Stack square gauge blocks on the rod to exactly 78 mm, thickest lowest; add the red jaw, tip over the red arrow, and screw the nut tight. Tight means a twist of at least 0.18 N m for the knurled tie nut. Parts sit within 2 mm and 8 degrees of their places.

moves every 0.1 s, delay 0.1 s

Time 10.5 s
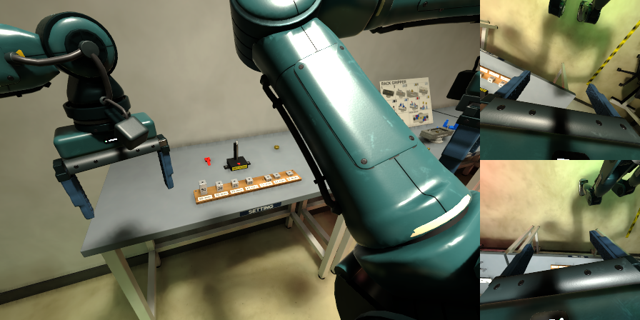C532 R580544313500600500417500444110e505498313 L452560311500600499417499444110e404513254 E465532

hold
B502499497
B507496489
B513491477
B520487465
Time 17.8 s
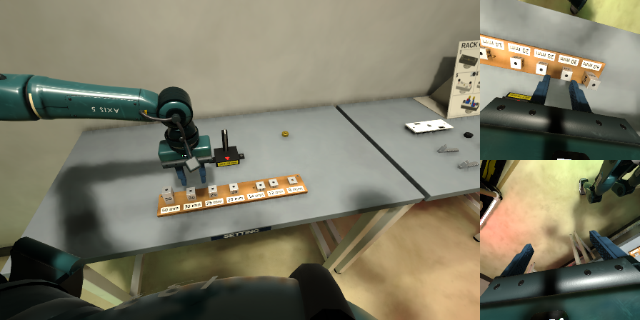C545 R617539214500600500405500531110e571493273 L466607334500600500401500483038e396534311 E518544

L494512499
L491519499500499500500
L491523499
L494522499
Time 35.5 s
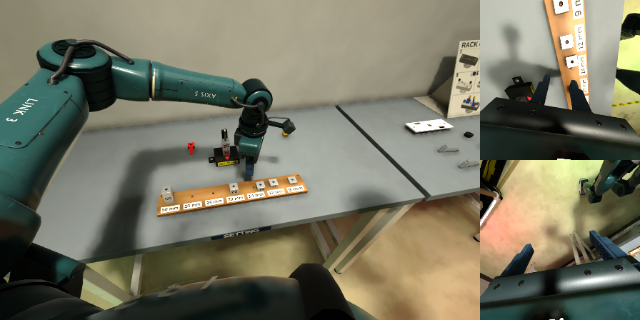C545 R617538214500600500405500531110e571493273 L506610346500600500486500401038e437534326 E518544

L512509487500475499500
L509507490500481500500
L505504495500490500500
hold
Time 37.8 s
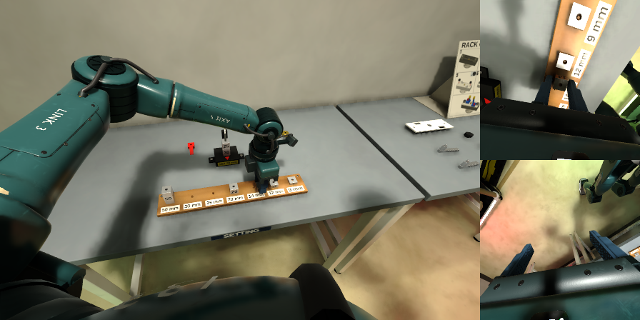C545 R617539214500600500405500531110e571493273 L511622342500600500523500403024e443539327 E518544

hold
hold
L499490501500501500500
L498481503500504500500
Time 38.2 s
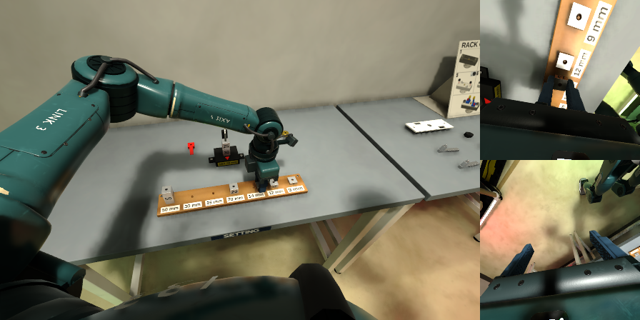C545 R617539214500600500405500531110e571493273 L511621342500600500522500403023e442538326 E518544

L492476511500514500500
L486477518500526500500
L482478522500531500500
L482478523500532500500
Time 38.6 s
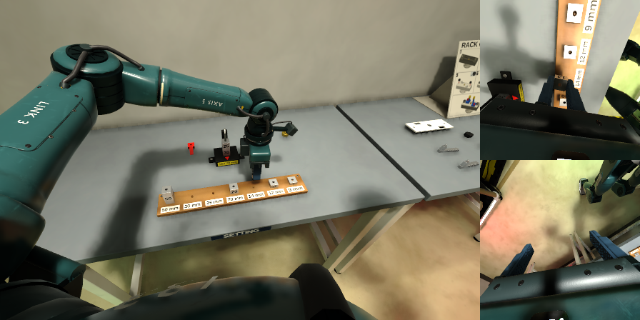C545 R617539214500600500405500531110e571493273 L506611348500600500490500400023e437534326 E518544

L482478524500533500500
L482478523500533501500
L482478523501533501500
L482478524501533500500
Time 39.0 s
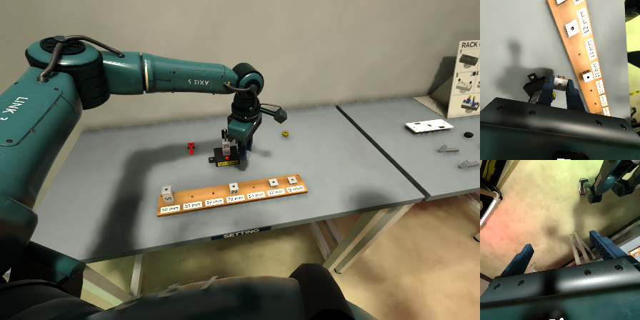C545 R617539214500600500405500531110e571493273 L498601359500600500445500417023e432531325 E518544

L482479523500533500500
L482479523500533500500e495492498
L482481524500533500500
L481484524501531501500
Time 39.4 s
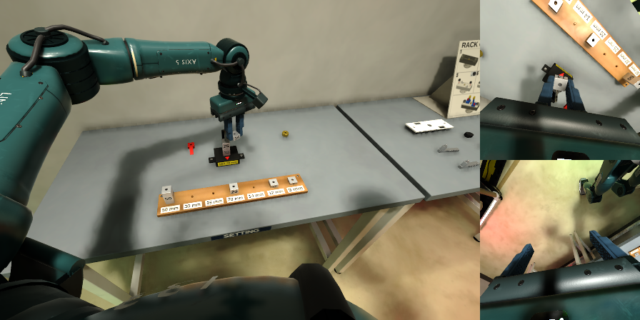C545 R617539214500600500405500531110e571493273 L490592369501600500412500452023e429529325 E518544

L483491521501527501500
L487496518501521500500
L493499510500512500500
hold
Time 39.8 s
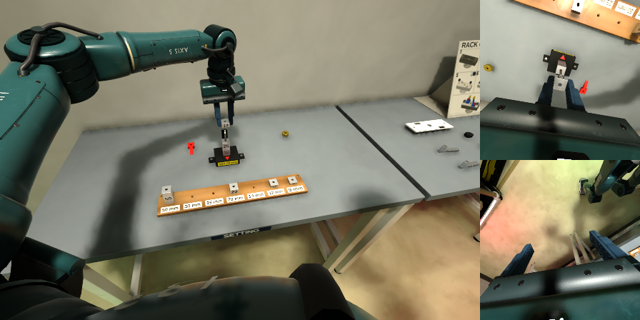C545 R617539214500600500405500531110e571493273 L485590376500600500402500481023e429529325 E518544

hold
hold
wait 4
L500504499
L499508499
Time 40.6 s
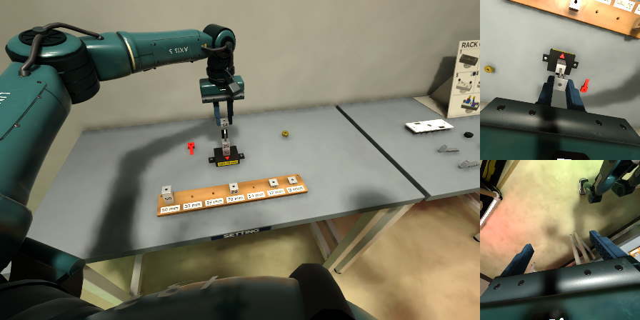C545 R617539214500600500405500531110e571493273 L485590376500600500402500482023e429530325 E518544

L499510499
L500508500
L500506500
L500504500
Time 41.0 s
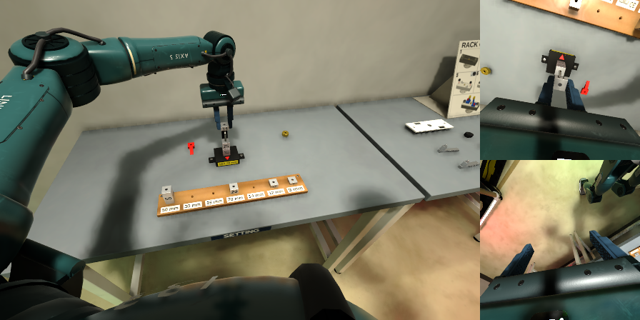C545 R617539214500600500405500531110e571493273 L485594376500600500402500482023e429531325 E518544

L500503500
hold
hold
hold
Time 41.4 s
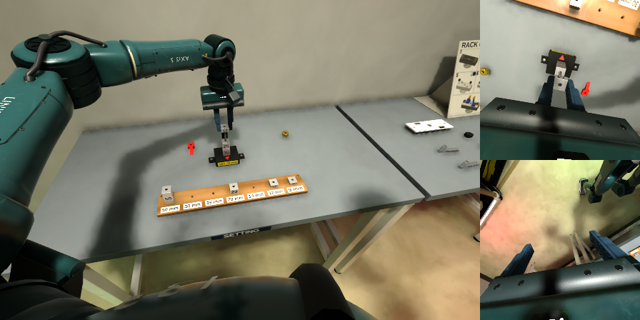C545 R617539214500600500405500531110e571493273 L485595376500600500402500482023e429532325 E518544

L500506500
L500513500
L500520500
L500522500
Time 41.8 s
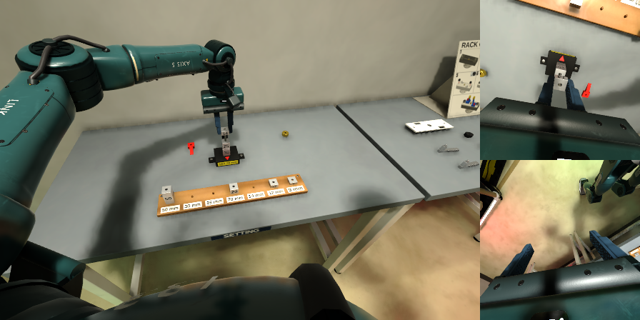C545 R617539214500600500405500531110e571493273 L485600376500600500402500482023e430534325 E518544

L500519500
L500512500
hold
hold
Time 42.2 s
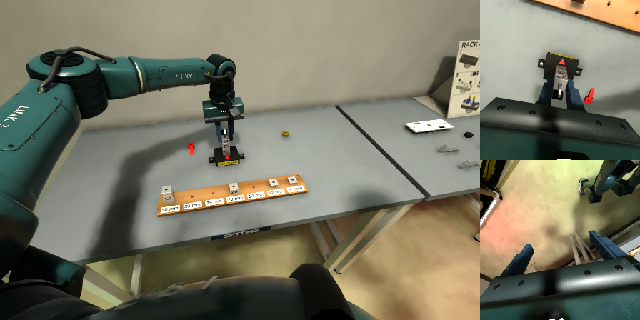C545 R617539214500600500405500531110e571493273 L485605376500600500402500482023e430537326 E518544

hold
L500502500500500500514
hold
hold
L500499500
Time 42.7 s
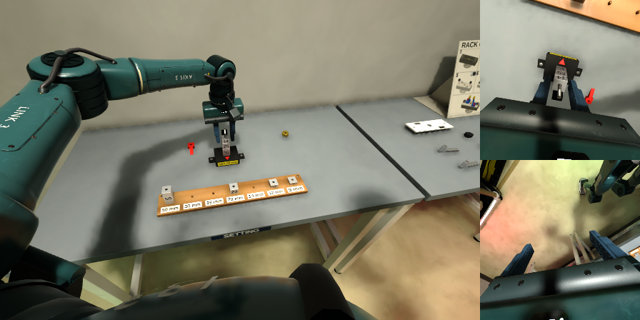C545 R617539214500600500405500531110e571493273 L485606376500600500402500482037e430537325 E518544

hold
hold
hold
L501494494
L504488487
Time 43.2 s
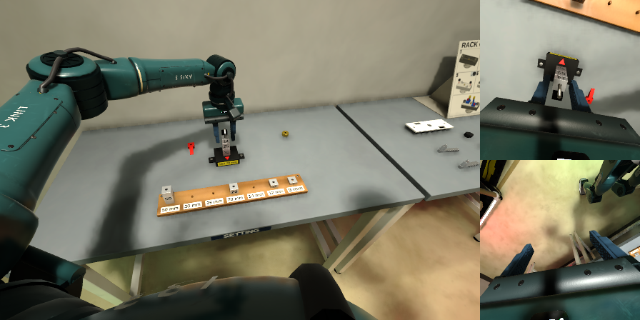C545 R617539214500600500405500531110e571493273 L485604374500600500402500482037e429536325 E518544

L513487477
L523492470
L536501472e515496502
L544509477e531500505
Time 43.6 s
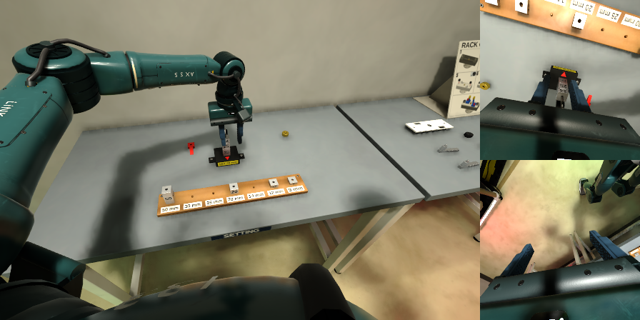C545 R617539214500600500405500531110e571493273 L494601364500600501402500482037e430533325 E518544

L547513480
L547513481
L547512481
L547512481
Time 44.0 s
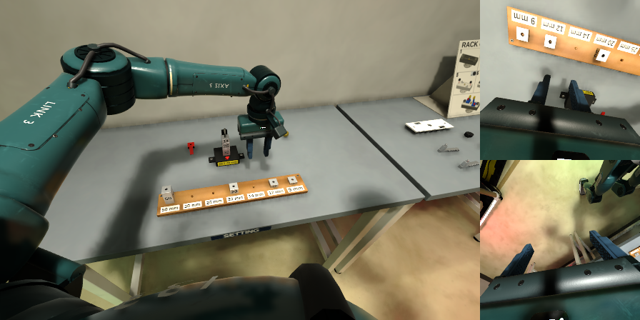C545 R617538214500600500405500531110e571493273 L514607355500600500402500482037e446536326 E518544

L546514481
L543515483
L533514487
L522511491
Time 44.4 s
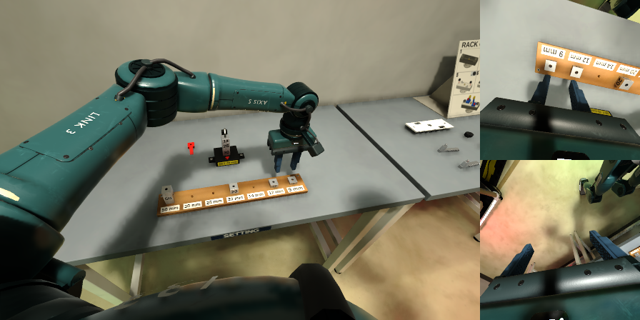C545 R617538214500600500405500531110e571493273 L532613348500600500402500482037e462541324 E518544

L510507496
L503502499
hold
hold
hold
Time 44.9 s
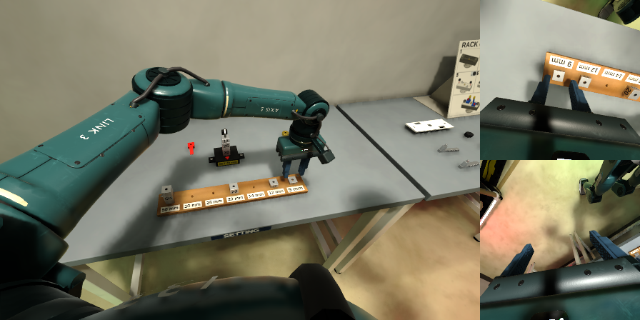C545 R617538214500600500405500531110e571493273 L535614347500600500402500482037e465542323 E518544

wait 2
L502508501
L503515501
L503519500
L501517500
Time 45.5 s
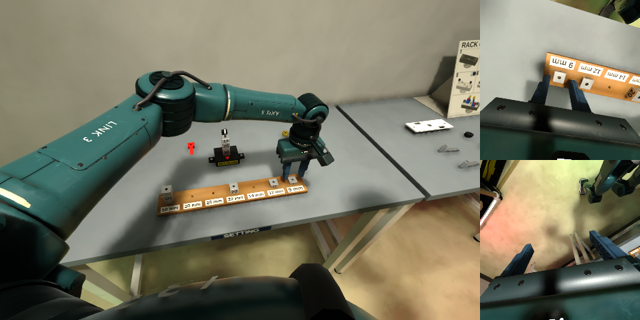C545 R617538214500600500405500531110e571493273 L536619347500600500402500482037e467545322 E518544

L500511500
hold
hold
L500499500500500500463
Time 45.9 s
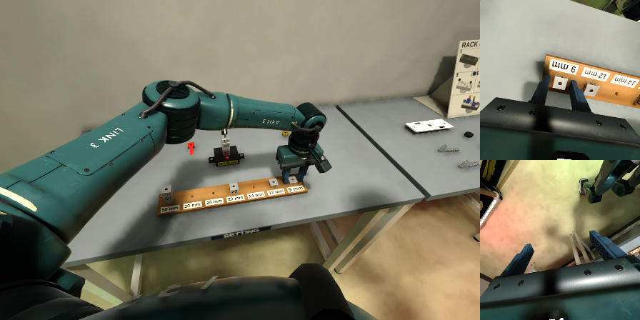C545 R617538214500600500405500531110e571493273 L536622347500600500402500482037e467546322 E518544

hold
hold
hold
hold
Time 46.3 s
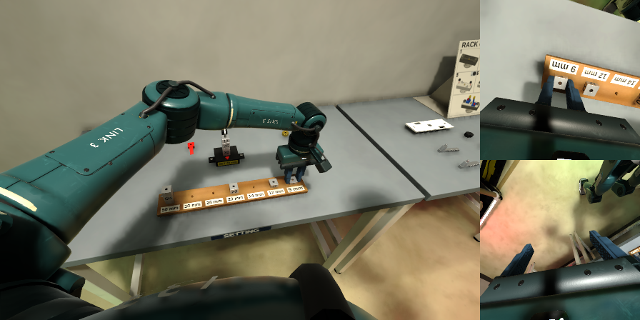C545 R617538214500600500405500531110e571493273 L536622347500600500402500482023e467546322 E518544

hold
L499491501
L496481502
L482475510
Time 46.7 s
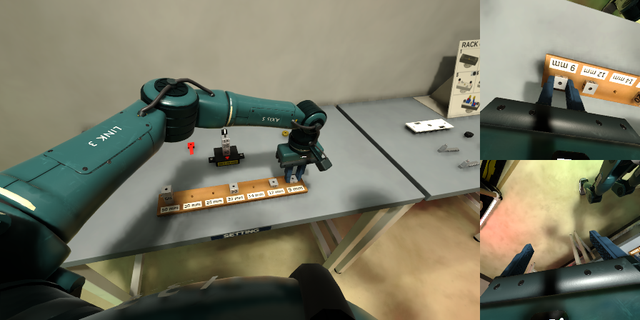C545 R617538214500600500405500531110e571493273 L535618348500600500402500482023e466544323 E518544

L467474518
L458473523
L457474524
L457475524e467482503
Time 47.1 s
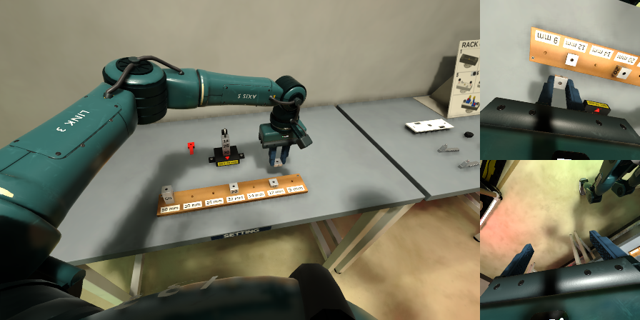C545 R617538214500600500405500531110e571493273 L519607357501600500402501482023e451537326 E518544

L457474524e469482501
L457474524e470488500
L457475523e471489498
L457476524e474490497
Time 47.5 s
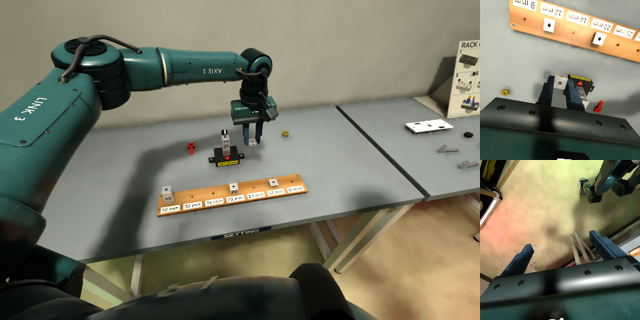C545 R617539214500600500405500531110e571493273 L498595368501600500402501482023e438531326 E518544

L458479524
L465487520
L475494514
L487498507
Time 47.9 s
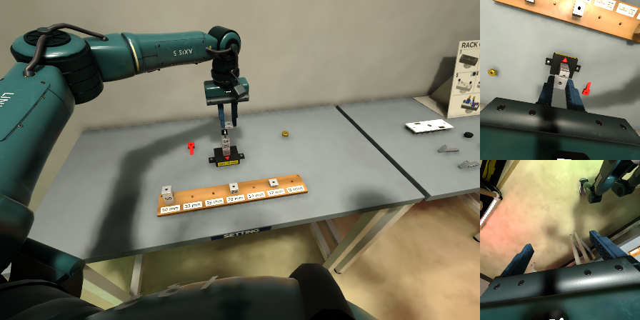C545 R617539214500600500405500531110e571493273 L486590376501600500402501482023e430530325 E518544

hold
hold
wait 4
L501504499
L501509499
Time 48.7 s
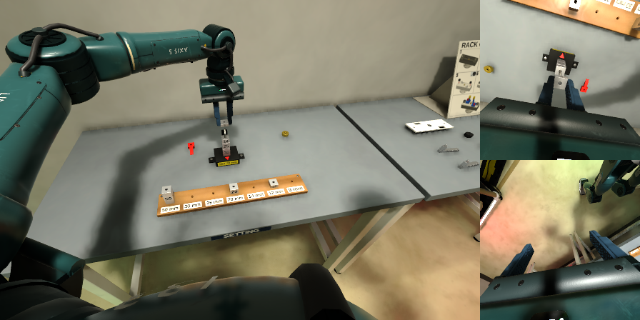C545 R617539214500600500405500531110e571493273 L485590376500600500402500482023e429530325 E518544

L500510499
L500508500
L499506500
L500504500
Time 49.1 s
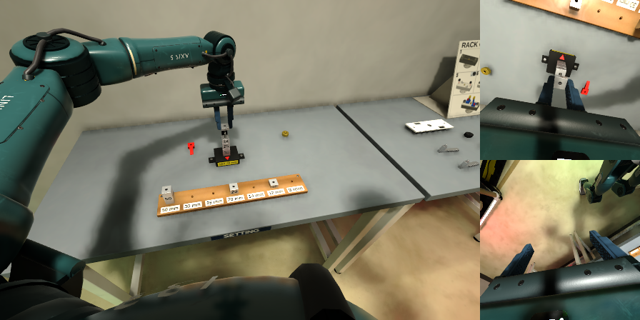C545 R617539214500600500405500531110e571493273 L485594376500600500402500482023e429532325 E518544

L500502500
hold
hold
L500508500
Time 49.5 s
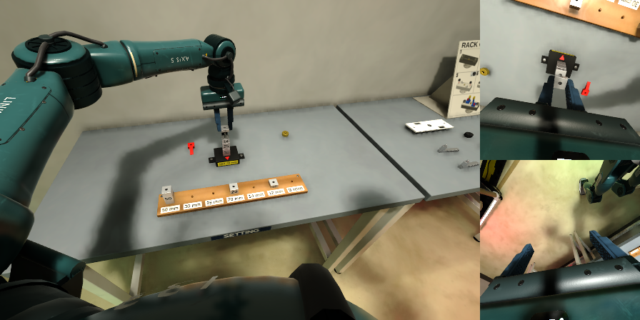C545 R617539214500600500405500531110e571493273 L485595376500600500402500482023e429532325 E518544

L500516500
L500518500
L500515500
hold
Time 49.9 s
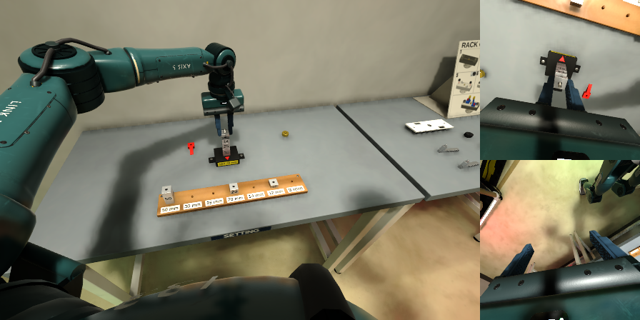C545 R617539214500600500405500531110e571493273 L485601376500600500402500482023e430535325 E518544

L500502500
hold
hold
L500501500500500500515
hold
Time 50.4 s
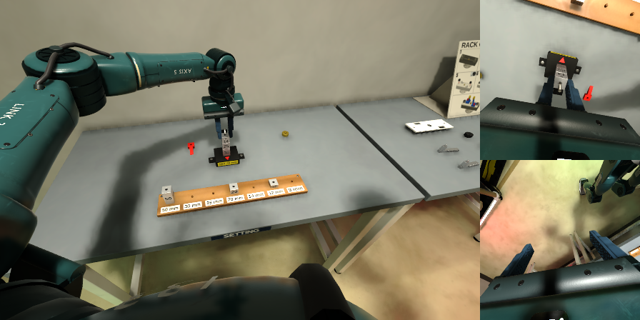C545 R617539214500600500405500531110e571493273 L485602376500600500402500482023e430535325 E518544

hold
hold
hold
hold
L500490500
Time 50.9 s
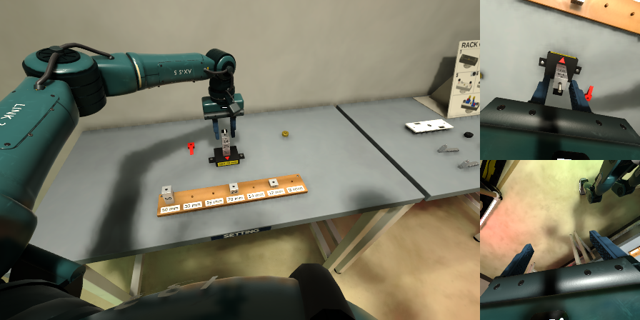C545 R617539214500600500405500531110e571493273 L485602376500600500402500482038e430535325 E518544

L499478500
L496466502
L490463505
L474474513
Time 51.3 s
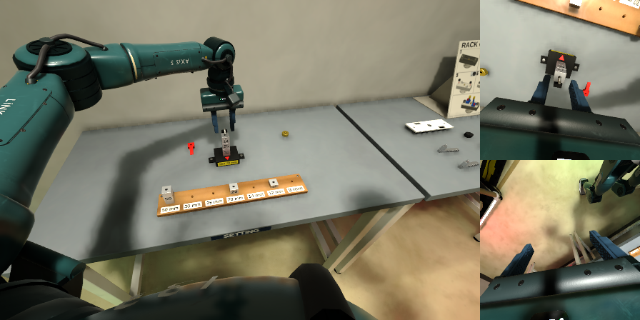C545 R617539214500600500405500531110e571493273 L484592377500600500402501482038e428530325 E518544

L458492520
L452508523500501500500
L455519522
L464531518e495513501
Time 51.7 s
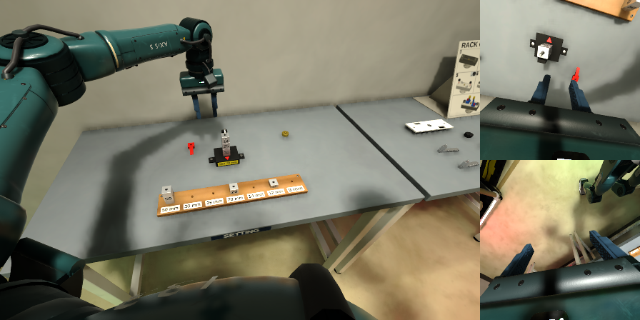C545 R617539214500600500405500531110e571493273 L464591386501600500402501483038e422532323 E518544

L473542514500500501500
L478549511
L481549509
L486538507
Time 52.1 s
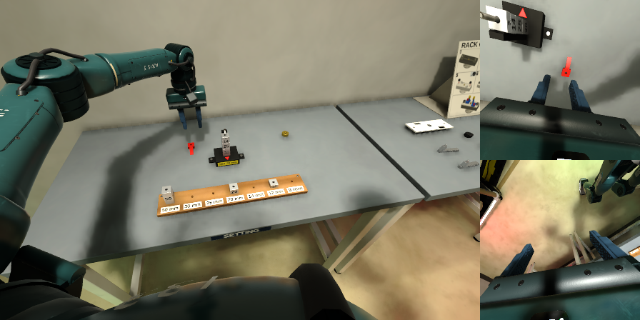C545 R617539214500600500405500531110e571493273 L455608391500600499402500483038e423541324 E518544

L491526505
L496513503
hold
hold
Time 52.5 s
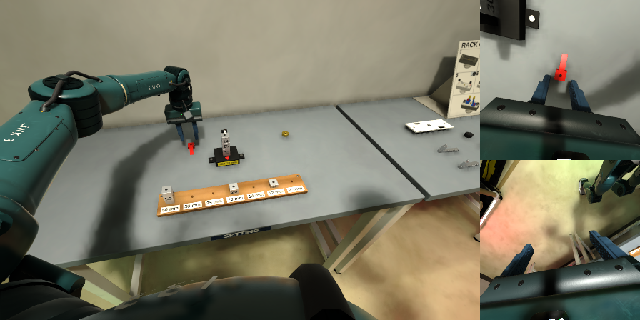C545 R617539214500600500405500531110e571493273 L452618392500600500402500483038e425546324 E518544

hold
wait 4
L500504499
L499508499500499500500
L499514499
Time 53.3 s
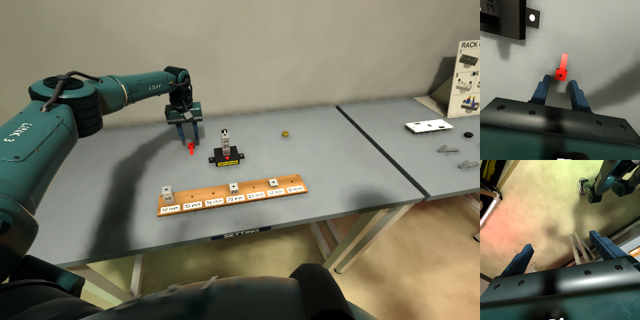C545 R617539214500600500405500531110e571493273 L452619392500600500402500483038e425546324 E518544

L500517499500499500500
L501515499500499500500
L500510500
L500506500
